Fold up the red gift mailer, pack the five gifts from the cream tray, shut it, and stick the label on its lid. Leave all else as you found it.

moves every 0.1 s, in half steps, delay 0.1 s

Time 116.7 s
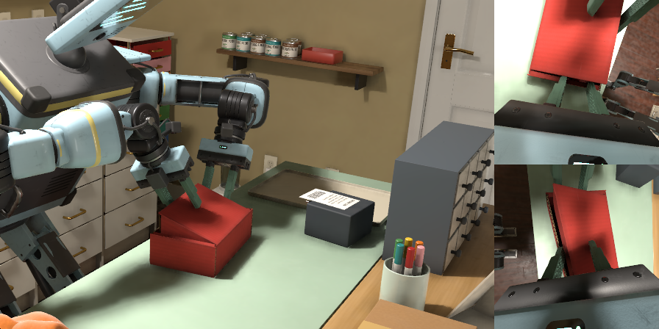C518 R480633586543587525589465469048e404590516 L496637610485587454405500531039e512599711

R491498504510500529500
R489500504510500527500
R492502502508500517500
R498502500
R500502500
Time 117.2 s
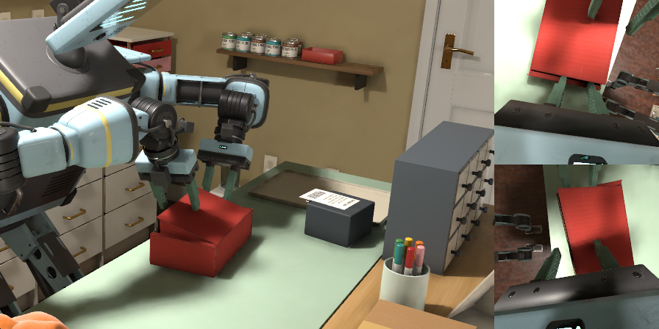C518 R477632587523592532594488468062e408590518 L496637610485587454405500531039e512598711

hold
R500502500500500502524 L500518502504502499495
R496508499502500512500 L507482515504502497500
R489512498506498521500 L521440531500502492500
R492518500505498515500e507506503 L547426539493504475500
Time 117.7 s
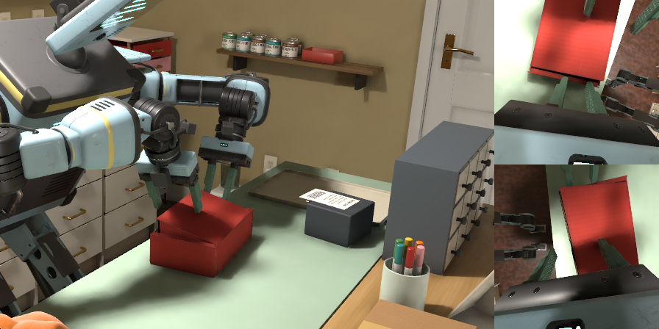C518 R476633587517593534595494468086e408591518 L497634612486588455405501532034e512598712

R494524499502500508500e502504500 L568448545488508460500e484476560
R498524500 L580474543484510450500e478486572
R500520500 L584486540481512447500
R500516500 L581494537481512449500
R500506500 L581492537481510449500
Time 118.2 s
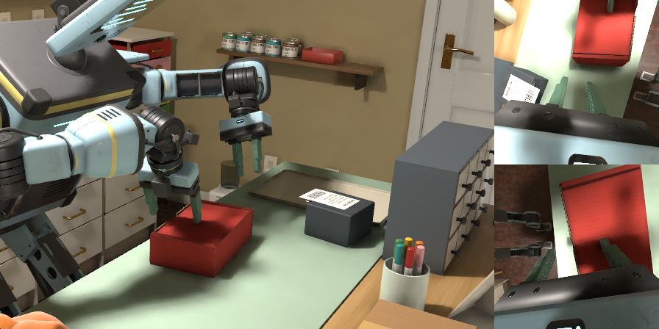C518 R475638587512593535595500468086e409592519 L513624623513582445414537536034e508593728

R500490500 L581492537481510449500
R500470500 L581496537483510448500
R500450500 L575516528485508456500
R501446496500500500460 L566540513487506466500
R515464464496500501460 L549548500492504479500
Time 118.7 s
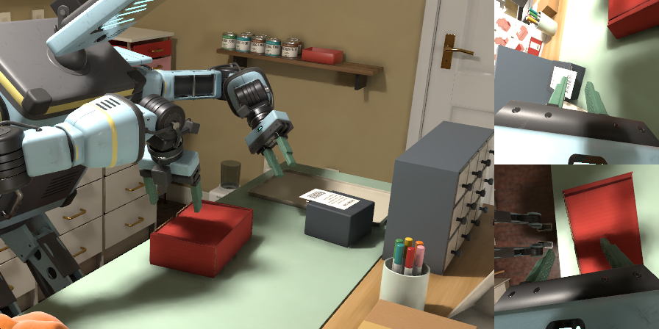C518 R475630587512593535595500468085e409590519 L536624632542558430447578533034e498598745

R532486428492500502460e496488499 L527544494
R540498408491500504460e496490499 L511528494
R540500404491500504460e505494503
R539500408489500504465e509494506 Le502494498
R537500413489500504500e512492510
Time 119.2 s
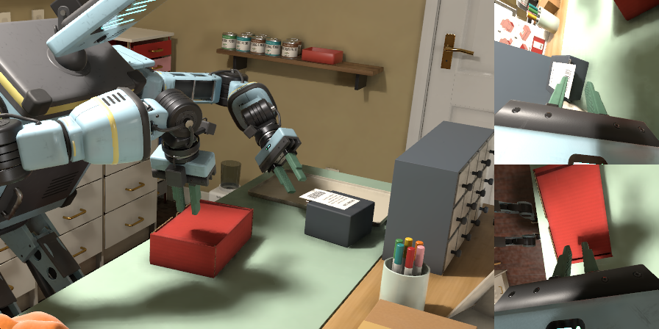C518 R484627567509595529595500468013e409587519 L542632632544554428453582532034e498602745

R531498430490500502500
R521502451
R513500475496502501500
R504500491
hold
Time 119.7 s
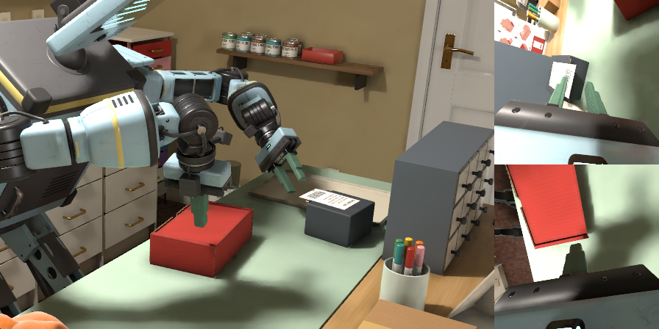C518 R490627553508597524595501468000e412586521 L542632632544554428453582532034e498601745

hold
L523508485
L545516472500502500500
L547512470
L534500479
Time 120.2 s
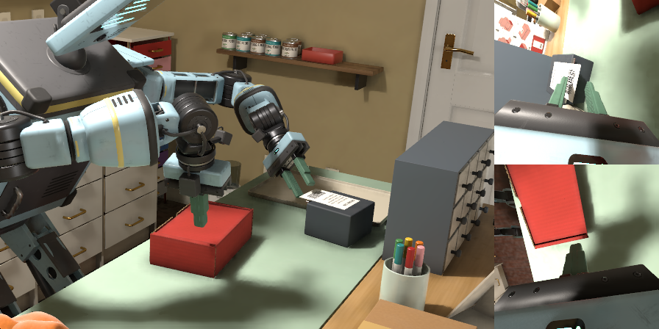C518 R490627553508597523595500467000e412585521 L548634628544554428453582533034e500602742

L520490488
L511486494500500500466
L505490497
hold
hold
